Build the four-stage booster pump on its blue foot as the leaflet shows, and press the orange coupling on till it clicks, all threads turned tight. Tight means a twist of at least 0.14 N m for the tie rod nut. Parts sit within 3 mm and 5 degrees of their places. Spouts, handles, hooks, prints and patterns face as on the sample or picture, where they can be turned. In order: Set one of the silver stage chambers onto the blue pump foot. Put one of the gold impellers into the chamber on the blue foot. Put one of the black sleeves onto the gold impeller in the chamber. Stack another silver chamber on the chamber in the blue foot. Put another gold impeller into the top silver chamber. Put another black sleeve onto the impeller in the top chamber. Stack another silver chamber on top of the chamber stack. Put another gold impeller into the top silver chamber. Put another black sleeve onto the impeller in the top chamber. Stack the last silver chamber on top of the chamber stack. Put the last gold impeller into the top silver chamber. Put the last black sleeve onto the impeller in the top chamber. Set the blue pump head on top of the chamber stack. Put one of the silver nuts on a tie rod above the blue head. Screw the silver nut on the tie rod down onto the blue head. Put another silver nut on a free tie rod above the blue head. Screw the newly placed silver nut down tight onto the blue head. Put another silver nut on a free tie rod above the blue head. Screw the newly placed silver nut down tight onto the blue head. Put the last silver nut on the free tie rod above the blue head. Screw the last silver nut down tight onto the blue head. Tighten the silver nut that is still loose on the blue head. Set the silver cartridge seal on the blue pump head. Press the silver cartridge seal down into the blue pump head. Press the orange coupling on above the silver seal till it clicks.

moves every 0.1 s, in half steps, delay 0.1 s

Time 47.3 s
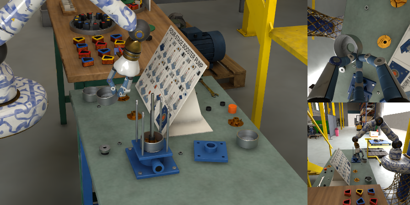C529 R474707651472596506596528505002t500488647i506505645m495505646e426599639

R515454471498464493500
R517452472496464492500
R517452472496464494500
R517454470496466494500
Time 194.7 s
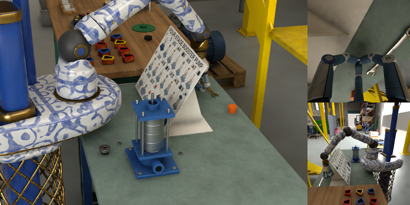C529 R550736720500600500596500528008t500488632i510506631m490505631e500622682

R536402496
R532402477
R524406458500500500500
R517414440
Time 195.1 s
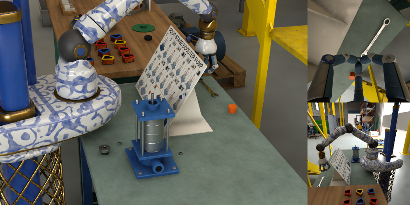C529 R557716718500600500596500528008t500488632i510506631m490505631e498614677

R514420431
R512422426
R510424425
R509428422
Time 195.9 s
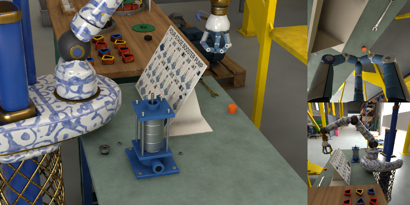C529 R562682685500600500596500528008t500488632i510506631m490505631e488596658

R491462401
R485472399500500500500
R482480396t500503498i497497498m503499498
R479488394
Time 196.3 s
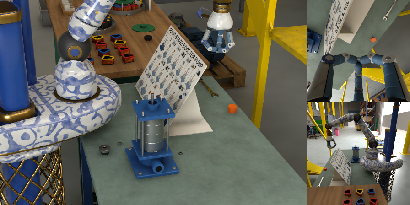C529 R560673663500600500596500528008t500488632i510506631m490505631e482590649

R478496396
R476498396
R477500398
R481500412
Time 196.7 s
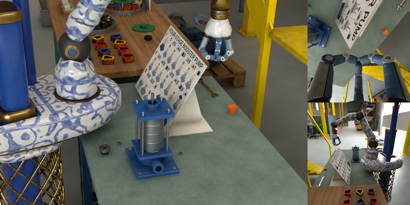C529 R555672640500600500596500528008t500488632i510506632m490506631e476587641

R483500428
R489500449
R493500468
R497500486
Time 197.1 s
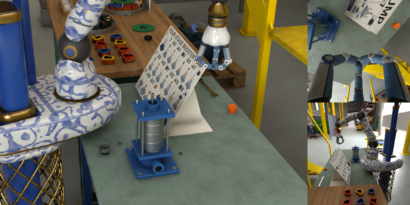C529 R551672623500600500596500528008t500488632i510506632m490506631e474586637

hold
R500498500
hold
B499500500
B493500500
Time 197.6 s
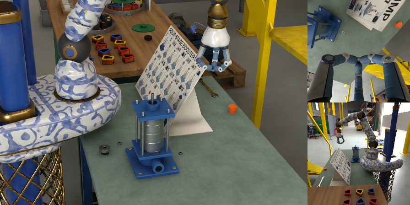C529 R551672621500600500596500528008t500488632i510506632m490506631e474586636

B481500500
B468500501
R494498498 B456500502
B447500502
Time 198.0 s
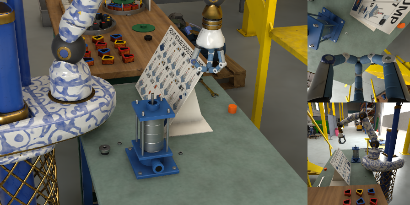C529 R544672618500600500596500528008t500488632i510506632m490506631e468586632

B442500501
B440500501
B441500501
B445500501
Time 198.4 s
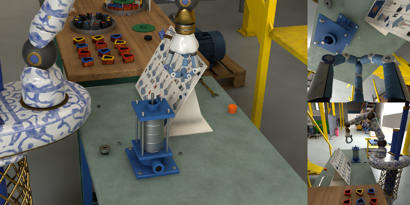C529 R522672606500600500596500528008t500488632i510506632m490506631e446586620

B453500501
B463500501
B476500501
B489500501
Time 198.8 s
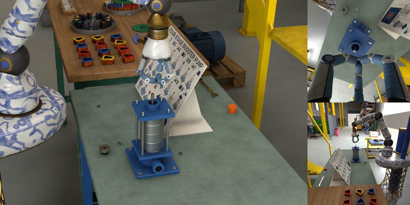C529 R504672596500600500596500528008t500488632i510506632m490506631e427586610

hold
Ri498496498
hold
hold
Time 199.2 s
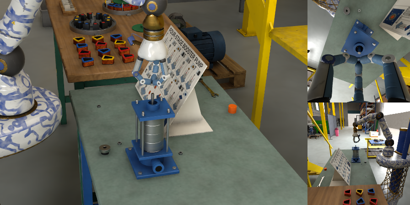C529 R502672595500600500596500529008t500488632i511505632m490506631e425586609

R508504495500496500500
R519510490500490500500
R532518482500484500500i496499498
R543524475500478500500
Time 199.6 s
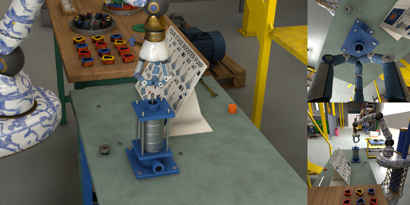C529 R504673594500600500595500532008t500488632i511504632m490506631e427587608

R544526473500476500500
R538524478500478500500
R524522485501486498500m503498498
R513518494
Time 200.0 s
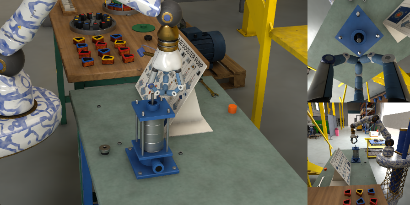C529 R512678588499600500588501548008t500488632i511505632m490506631e437593604

R503510499
Ri496499497
R500500500
hold
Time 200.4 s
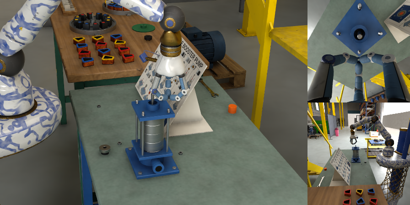C529 R514681588500600500587500550008t500488632i511505632m490506631e438594604

hold
hold
hold
R500514500
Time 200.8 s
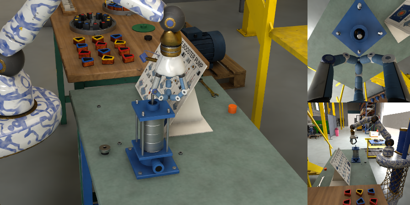C529 R514681588500600500587500549008t500488631i511505631m490506632e438594604

R501528503
R501532503
R502526501i496499498m503497498
R500514500
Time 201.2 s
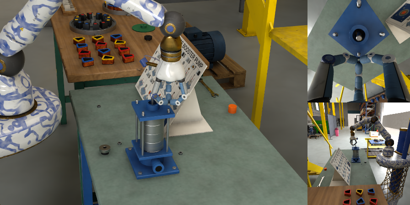C529 R514686588500600500587500549008t500488631i511505631m490506632e440595604

hold
hold
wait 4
R500502500
R500504500
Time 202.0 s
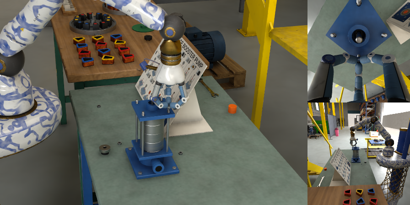C529 R514688588500600500587500549008t500488632i511505632m490506632e440596603

R500506500i495500498
R500508500
R500508500
R500508500
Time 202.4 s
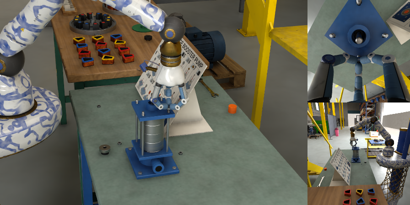C529 R514689588500600500587500550008t500488631i510506632m489506632e441596603

R500508500
R500508500
R501506498
R500500500
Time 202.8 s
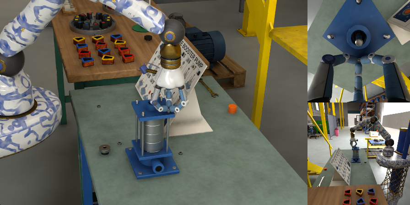C529 R514691588500600500587500550008t500488632i510507632m490505632e441596603

hold
Ri497497497
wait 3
Rm503499498
R501500498t500501499i499499499m501499499
Rt500499500i501500500m499500500
Ri501501500m499501500
Rt500498500i502501500m498501500
Rt500497500i502502500m497502500
Rt500497500i503502500m497502500
Rt500497501m497502501
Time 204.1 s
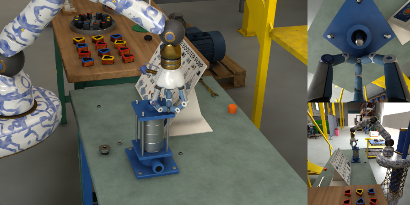C529 R514691588500600500587500549012t500486631i512508632m488506631e441597603

hold
Ri501500501m499501501
hold
Rt500499500
hold
Ri501500500
R499502502
R499506502
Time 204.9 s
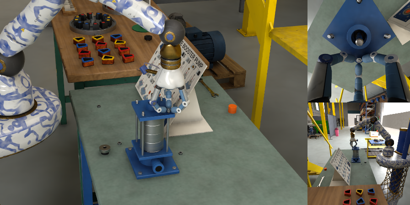C529 R514691588500600500587500549019t500482632i515509633m485508632e441597603

R499510502498500499500
R500510500
R500508500
R500500500
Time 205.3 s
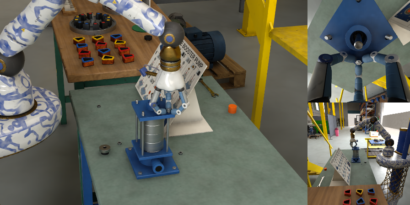C529 R514693588500600499587500550019t500482632i515509632m485508632e442597604

Rm499501500
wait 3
Ri500499500
hold
R489494494
R478490486
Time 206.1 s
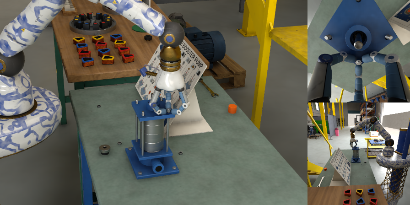C529 R514693588500600499587500550019t500482632i515508632m485509632e442597604

R492492480
R519498477
R534502493i499501500
R540504514i494504499
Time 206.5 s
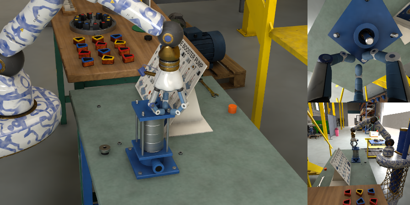C529 R514691585500600500587500550023t500482632i523503633m484509632e441596602

R525504532i490508499
R496504541i492504498
R470500536i498500500
R455500524t500504499
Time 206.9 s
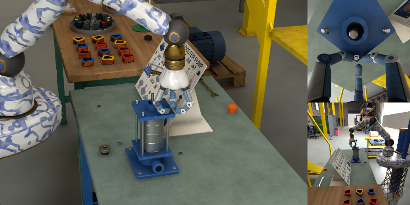C529 R516692589500600499587500550022t500479634i514510632m484509632e443598604

R467500486i501499500
R481500457t500501500
R502500454i501500500m501494500
R524502464m500489499
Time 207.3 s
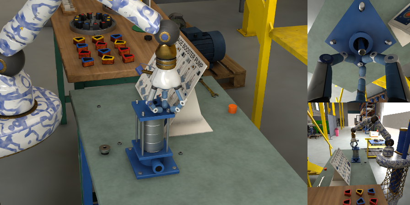C529 R511692587500600499587500550021t500483633i514509632m485516633e439594604

R539500493m501495499
R543502518i496501500m499498500
R526504533i491508500
R496504539i493504499
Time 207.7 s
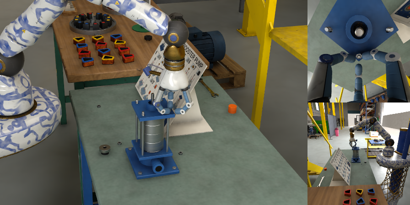C529 R518692587500600499587500550020t500483633i519507633m485508633e443599603

R469500533i497502499
R452500527i500500499
R465498492t500503498
R481502459t500501499
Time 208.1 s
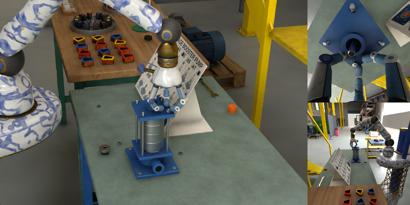C529 R512692592501600499587500550022t500482633i515509632m483513634e440595605

R502502454m502495498
R524502464m502491497
R539500493m501496498
R543502518i495501500m500498500
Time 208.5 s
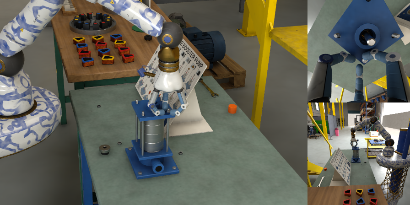C529 R514692585500600500587500550022t500483632i523504633m486510632e441597602

R525502532i491505499
R495502538i492503499
R468498535t500501500i497502499
R454500526i500501500
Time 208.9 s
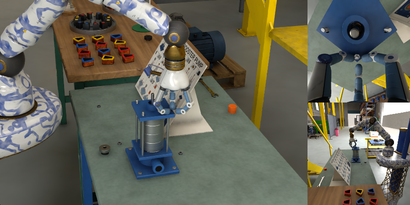C529 R516692589500600499587500549020t500480634i514508633m485509632e443598604

R465500490t500503499
R481502459t500501500m501498499
R502502454m499493499
R523500459m496488499
